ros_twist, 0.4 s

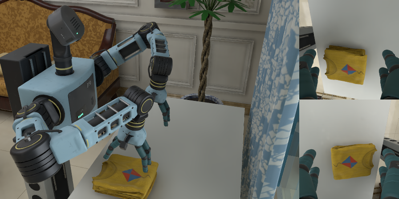R 365 -193 1001, -17 0 -98, -98 0 17, 112, tips 19 -66 131, 19 66 131, -19 66 131, -19 -66 131. L 364 78 1001, -17 -1 -99, 99 0 -17, 112, tips 19 66 131, 19 -66 131, -19 -66 131, -19 67 131. Base. Camera 646 -902 1623, -25 84 -47, 96 28 0

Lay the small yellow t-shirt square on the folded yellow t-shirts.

right_twist: {linear: {x: 0.008, y: -0.017, z: 0.017}, angular: {x: 0.00, y: 0.00, z: 0.00}}
right_gripper: {position: 0.112}
right_thumb: {thumb_x: 0.000, thumb_y: 0.000, thumb_z: 0.000}
right_index: {index_x: 0.000, index_y: 0.000, index_z: 0.000}
right_middle: {middle_x: 0.000, middle_y: 0.000, middle_z: 0.000}
right_ring: {ring_x: 0.000, ring_y: 0.000, ring_z: 0.000}
left_twist: {linear: {x: 0.010, y: 0.034, z: 0.017}, angular: {x: 0.00, y: 0.00, z: 0.00}}
left_gripper: {position: 0.111}
left_thumb: {thumb_x: 0.000, thumb_y: 0.000, thumb_z: 0.000}
left_index: {index_x: 0.000, index_y: 0.000, index_z: 0.000}
left_middle: {middle_x: 0.000, middle_y: 0.000, middle_z: 0.000}
left_ring: {ring_x: 0.000, ring_y: 0.000, ring_z: 0.000}
cmd_vel: {linear: {x: 0.000, y: 0.000}, angular: {z: 0.000}}
